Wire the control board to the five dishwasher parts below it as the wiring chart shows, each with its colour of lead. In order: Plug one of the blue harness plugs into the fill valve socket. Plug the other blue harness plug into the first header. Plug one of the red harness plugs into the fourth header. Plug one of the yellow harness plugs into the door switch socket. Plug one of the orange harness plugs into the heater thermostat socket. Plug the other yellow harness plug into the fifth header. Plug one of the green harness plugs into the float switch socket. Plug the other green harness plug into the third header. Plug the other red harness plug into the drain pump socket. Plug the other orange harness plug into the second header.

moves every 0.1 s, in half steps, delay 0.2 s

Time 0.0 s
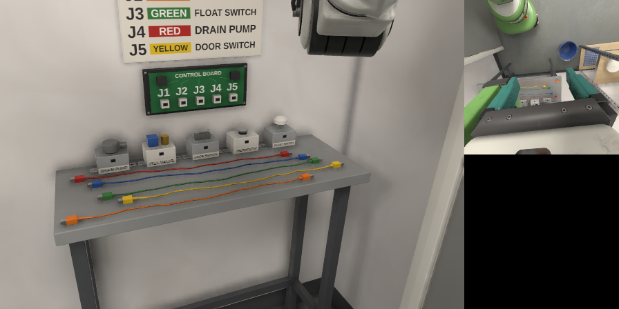C525 R468503366500600500410500456094e519470305

hold
B504501498
B512504492
B521507486
B527508484
B526508484
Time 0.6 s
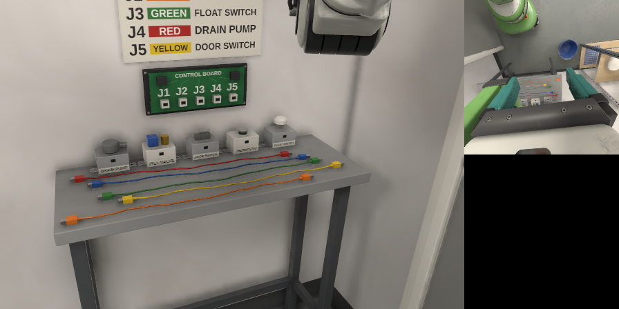C525 R466503370500600500409500458094e517470308

B519506487
B510503494
hold
hold
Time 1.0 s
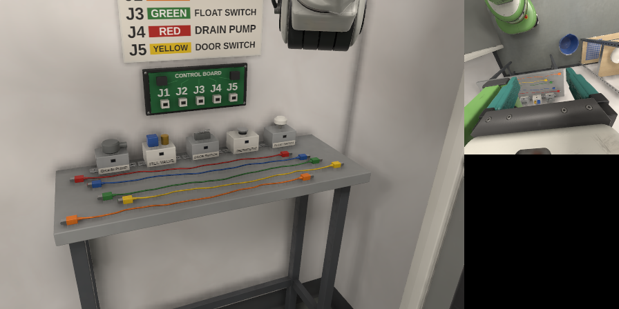C525 R462503382500600500408500461094e509470318

hold
R498514499500496500460
R495534496502492501460
R492564494503488502460e505530484
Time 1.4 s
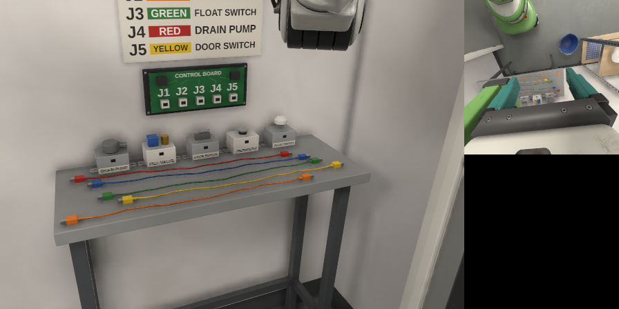C525 R462503383500600500408500461094e509470319

R489586491504482501500e509540479
R489602489506478502460e510550477
R486608489505476504460e507554478
R486610489505476504460e505558478
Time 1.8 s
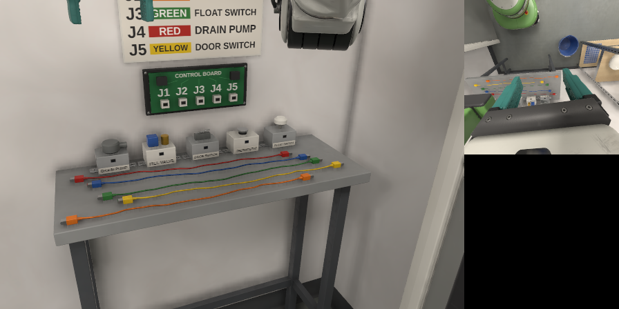C525 R460519381499600503413501451077e509476316

R487610490505476504464e505558481
R487608490505476504500e506556482
R489608491503476505500e504560485
R489610491503476505500e503564487
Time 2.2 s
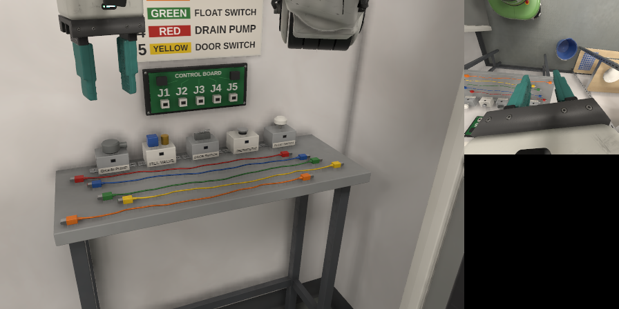C525 R457543379496600506423501436041e510488311

R491610493503478505500e503566490
R492610494503478505500e503568492
R494610498503476505500e501572496
R498608506503476505500
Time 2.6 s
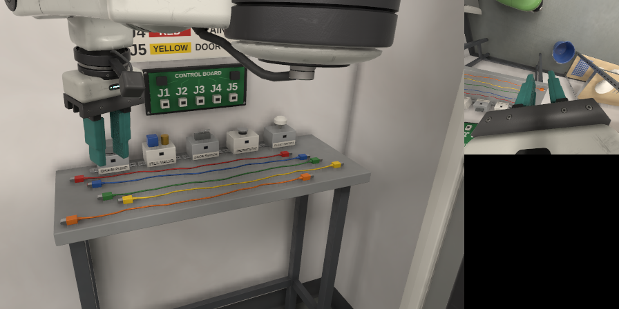C525 R455567377492599507435500424028e511502309

R502602517503476505500
R502588540502476504500
R497570562501476506500
R484552582502476507500
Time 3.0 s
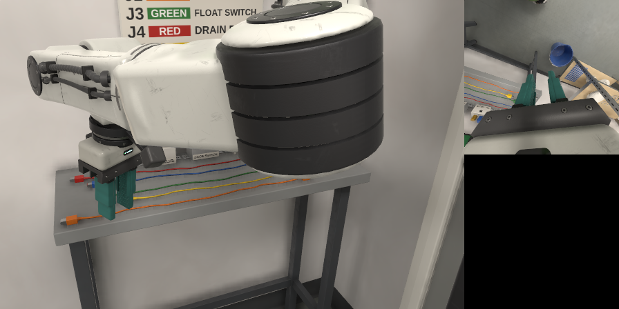C525 R454590380487599508450501413028e511518308

R468538595503476505500e400560549
R459530600502476504500
R456524601501476506500
R453518601502476507500
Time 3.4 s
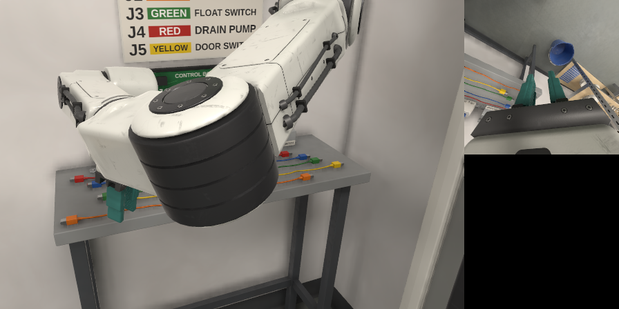C525 R450601398482598507466501406028e495532316

R450518598502476507500
R447516599501476506500
R449516600501476506500e422530599
R449516600501478506500e429524602
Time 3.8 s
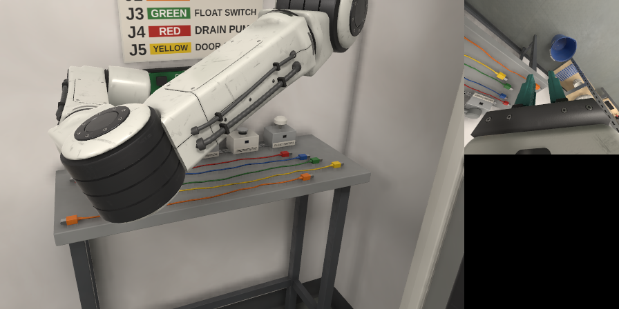C525 R440606419477597504484500401028e474544334

R449514597499478507500e441524604
R447514596499476507500e447518606
R446514597502476507500e456514608
R446514597501476506500e462510610
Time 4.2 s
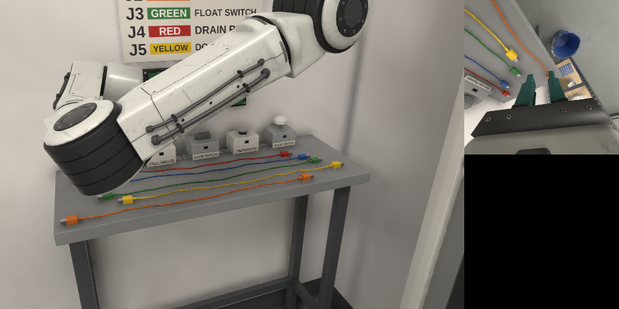C525 R429609441473596499501500400028e459550356

R449514597499476507500e468504612
R450514596499478507500e475500613
R451516591499478507500e483498612
R458522576501482506500e491498595
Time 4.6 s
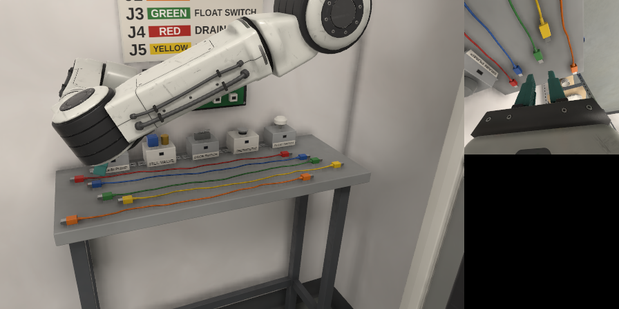C525 R418613462470595494520500402028e450552381

R468524559501486506500
R480520535
R490516515500498503500
R495508503
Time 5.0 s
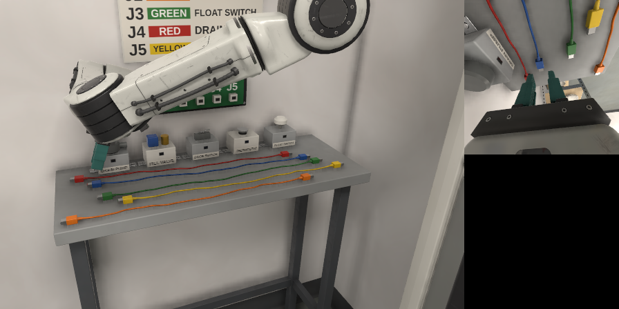C525 R411618477468594489532500405028e448552402

hold
hold
hold
hold
hold
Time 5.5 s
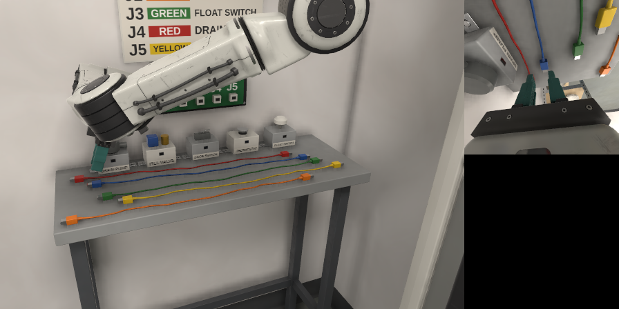C525 R410619479467594489532500405028e449553405

hold
R501498498
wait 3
R501512496
R503526490500502500500
R503538490500504500500
R502540494
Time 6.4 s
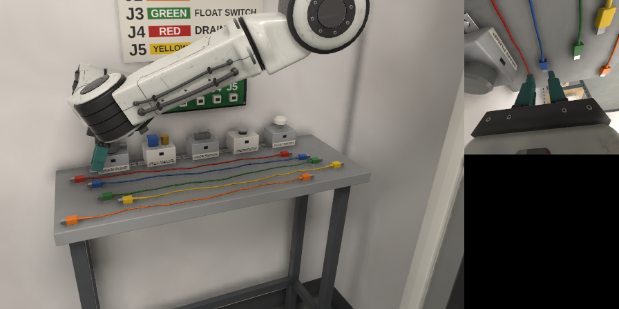C525 R410620478467594489532500405028e449553405

R502538497501502498500
R501530498
R500518497
R502510501
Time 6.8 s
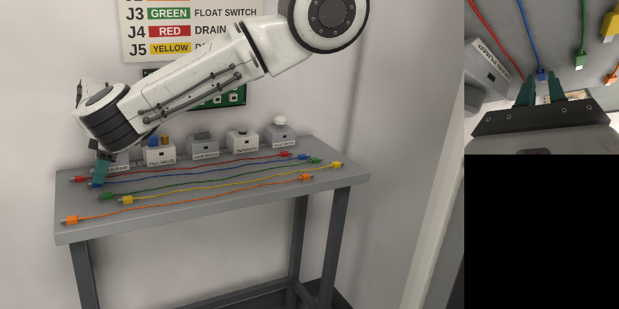C525 R411629477468594490530500405028e451558404

hold
hold
R500498500500500500472
hold
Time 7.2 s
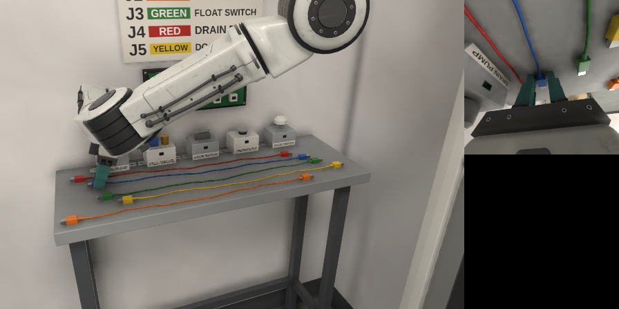C525 R411631477468594490530500405028e452559404

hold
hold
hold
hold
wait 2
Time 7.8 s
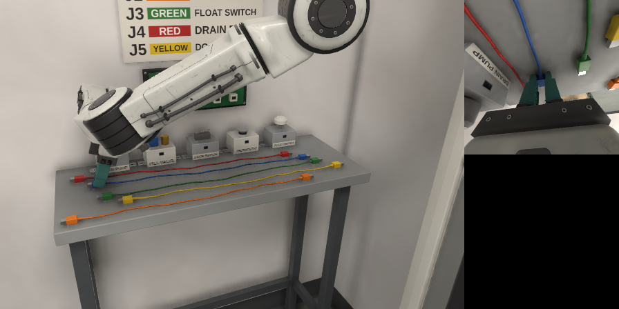C525 R411631477468594490530500405017e452559404

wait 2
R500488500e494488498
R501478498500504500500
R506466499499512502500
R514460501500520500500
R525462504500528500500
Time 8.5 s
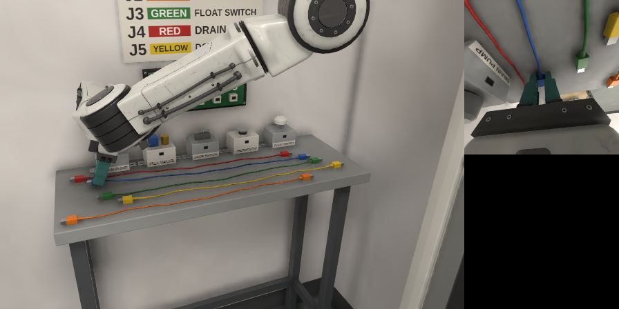C525 R411629476468594491529500404017e451557403

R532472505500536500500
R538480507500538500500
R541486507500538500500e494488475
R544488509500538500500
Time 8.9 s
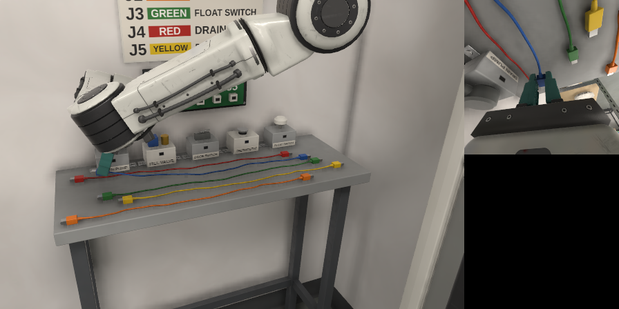C525 R415622477466594497509500400018e450555398

R544490509498538499500
R544494512498538499500
R544496515500538500500
R545498518500538500500
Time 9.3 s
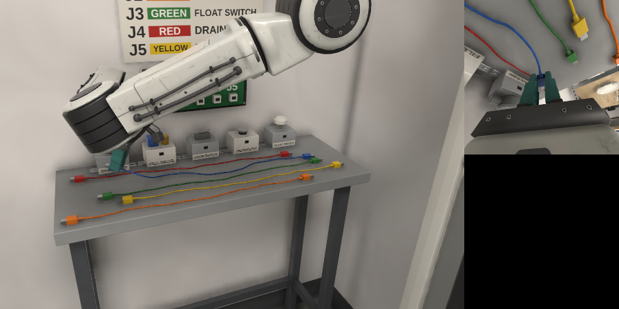C525 R425619479466594507480500402017e449553393

R544500519501538498500
R542504521501538498500e497492498
R543504523500540500500
R541506525500540500500
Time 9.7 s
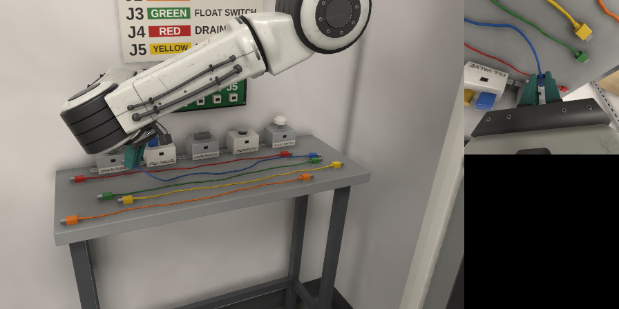C525 R434619482470594516453500412017e449553391

R540506527500538500500
R537508527500538500500
R538508530500538500500
R532508533501538498500
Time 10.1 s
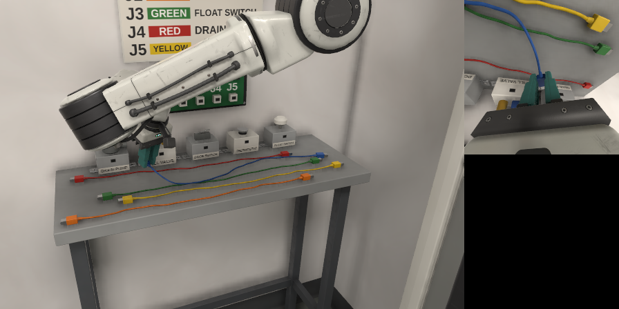C525 R443620488476594524430500429017e448552392

R527508537501536498500e495492526
R520506536500530500500
R513504536500524500500
R506504528500514500500
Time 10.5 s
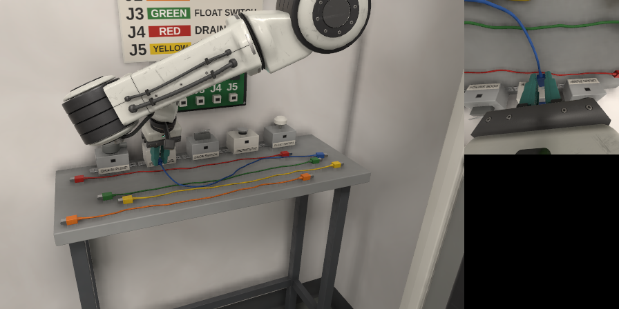C525 R450622495484594530413501451017e448551396

R501502518
hold
hold
hold
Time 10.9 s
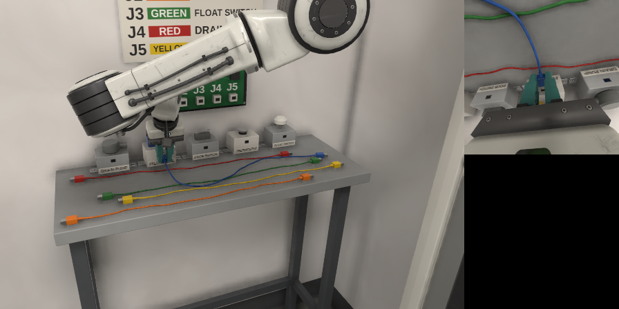C525 R452623501487594531408500462017e447550402

hold
hold
R500500500488502496500
R502500501479502491500
R501498506484502495500
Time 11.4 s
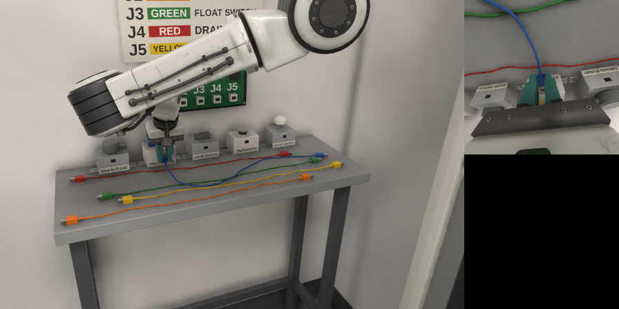C525 R452623501487594532408500462017e447550402

R497498508494500498500
R493498512
R495498516
R494498518
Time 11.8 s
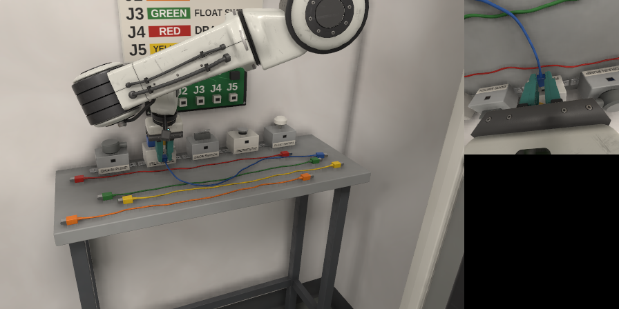C525 R451623502491597522407500463017e447548409

R492500519
R490500523
R489500527
hold
